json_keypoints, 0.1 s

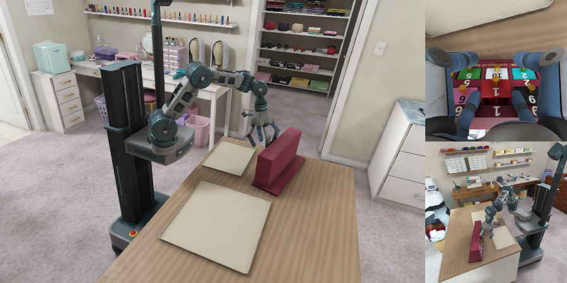R 555 136 131, 24 -6 -97, 82 55 17, 78, tips 0 -49 157, 48 0 157, 0 49 158, -49 0 158. Base. Camera 765 -961 744, -35 79 -50, 90 43 5
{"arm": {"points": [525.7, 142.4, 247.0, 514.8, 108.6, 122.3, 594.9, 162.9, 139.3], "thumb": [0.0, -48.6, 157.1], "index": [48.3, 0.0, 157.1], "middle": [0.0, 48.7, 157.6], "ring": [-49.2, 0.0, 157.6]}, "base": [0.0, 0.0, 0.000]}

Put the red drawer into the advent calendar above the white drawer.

{"arm": {"points": [525.4, 142.4, 247.1, 511.8, 106.7, 121.7, 597.6, 164.8, 140.0], "thumb": [0.0, -60.0, 157.1], "index": [59.9, 0.0, 157.1], "middle": [0.0, 45.7, 155.6], "ring": [-46.2, 0.0, 155.6]}}
